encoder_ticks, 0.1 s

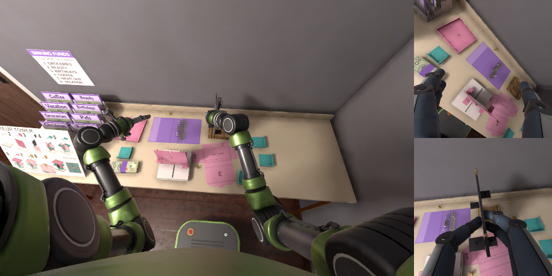R joints -21 7 104 27 -59 91, 631 -2 320, 72 -1 -70, -1 -100 0, 0, tips 0 -8 144, 12 7 147, -12 7 146. L joints 35 -5 121 57 -82 96, 518 359 340, 55 1 -83, 55 -76 35, 126, tips 0 75 145, 12 -74 147, -12 -74 147. Torso joints 797. Base. Camera 100 6 1006, 50 4 -87, 7 -100 0
1808,2126,3229,2357,1375,3089,0,0,-8,144,12,7,147,-12,7,146,2441,1997,3427,2702,1119,3142,126,0,75,145,12,-74,147,-12,-74,147,797,0,0,2048

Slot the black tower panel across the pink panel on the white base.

1711,2122,3321,2248,1326,3222,0,0,16,130,12,-13,136,-12,-11,137,2441,1998,3425,2704,1118,3143,126,0,75,145,12,-74,147,-12,-74,147,797,0,0,2048
